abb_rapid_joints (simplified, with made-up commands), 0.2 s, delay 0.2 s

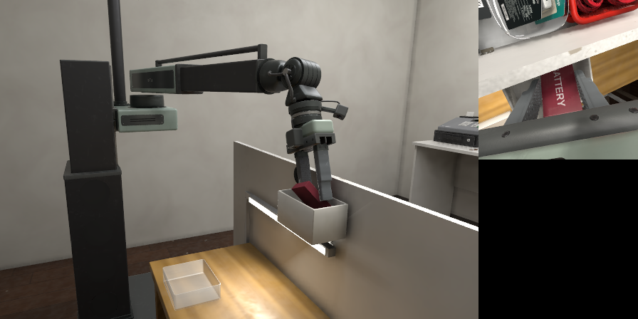R joints 78 378 -8 -70 104, 225 -970 271, -5 -36 -93, -1 -93 36, 51. Torso joints 765. Camera -183 -1506 484, 40 89 -21, 92 -40 1
MoveAbsJ [78.0,378.0,-7.5,-70.2,104.5], v10, fine, tool0;
g_MoveTo 51.3;
Set_torso [765.3];

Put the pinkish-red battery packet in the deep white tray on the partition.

MoveAbsJ [77.8,376.7,-8.0,-69.6,104.8], v30, fine, tool0;
g_MoveTo 45.4;
Set_torso [748.7];
